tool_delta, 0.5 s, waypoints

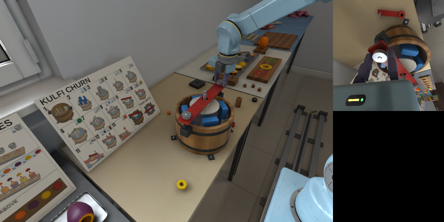R 205 364 623, 0 100 0, 51 0 -86, 36. Base. Camera 564, -4 62 78, 100 6 0

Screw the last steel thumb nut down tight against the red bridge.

R513494500500500403500 B500500500
